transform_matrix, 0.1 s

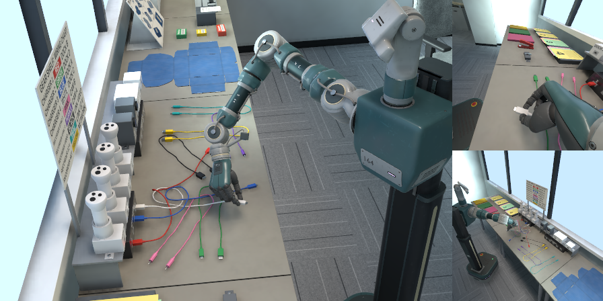R 293 -364 65, -26 38 -89, 83 56 0, 3, tips 15 32 124, 16 57 125, 7 44 69, -10 40 61, -21 40 55. Base. Camera 1038 721 1168, -45 -69 -57, -82 58 -5
matrix: -0.503 0.826 -0.256 0.293 0.735 0.564 0.376 -0.364 0.455 0.001 -0.890 0.065; gripper: 0.003; thumb: 0.015 0.032 0.124; index: 0.016 0.057 0.125; middle: 0.007 0.044 0.069; ring: -0.010 0.040 0.061; little: -0.021 0.040 0.055
base: 0.000 0.000 0.000

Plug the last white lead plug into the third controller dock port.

matrix: -0.502 0.826 -0.257 0.293 0.734 0.564 0.378 -0.364 0.457 0.000 -0.889 0.065; gripper: 0.000; thumb: 0.016 0.041 0.122; index: 0.018 0.049 0.122; middle: 0.007 0.044 0.066; ring: -0.010 0.040 0.059; little: -0.021 0.040 0.053
